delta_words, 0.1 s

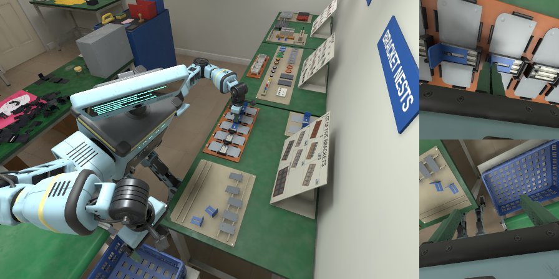R -173 613 212, 0 100 0, -54 0 -84, 110. L 135 877 980, -1 100 0, -38 0 -92, 1. Base. Camera 923, -2 73 68, 100 3 0

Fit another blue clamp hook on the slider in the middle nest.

R right 0 L right 0 open 13 B500500500
